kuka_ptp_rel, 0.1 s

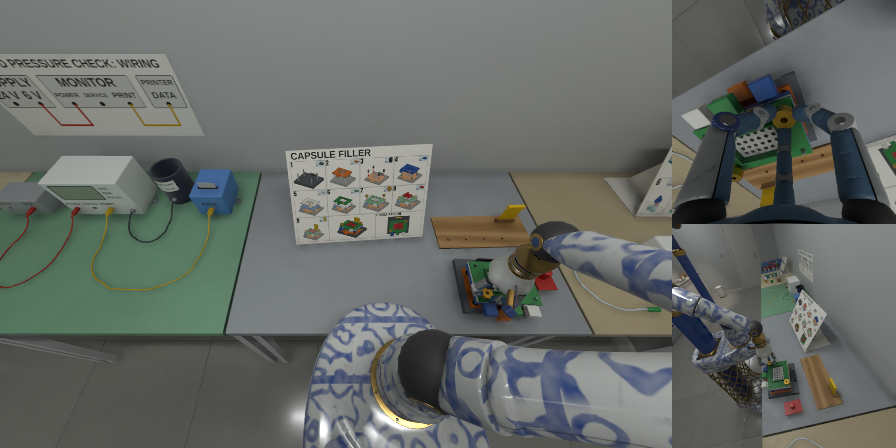R joints 116 37 76 138 -54 46 -34, 252 -236 104, 1 -1 -100, 82 57 0, 20, tips 0 -18 147, 15 11 146, -15 9 146. Torso joints 588. Base. Head 0 55. Camera 13 150 751, 57 0 -82, 0 -100 0

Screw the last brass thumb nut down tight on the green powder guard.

PTP_REL {A1 -1.03, A2 -2.10, A3 -1.90, A4 0.32, A5 2.17, A6 -2.10, A7 9.82}
GRIP(5.2)
